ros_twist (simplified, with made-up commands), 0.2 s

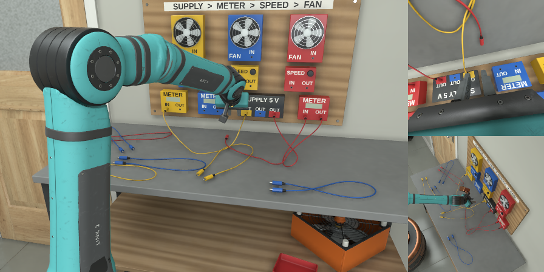R 835 99 126, 69 29 -66, -40 92 -1, 24. Camera -182 -471 499, 76 53 -37, 57 -82 -2

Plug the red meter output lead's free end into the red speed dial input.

twist: {linear: {x: 0.025, y: 0.111, z: -0.159}, angular: {x: 0.00, y: 0.00, z: 0.00}}
gripper: {position: 0.024}
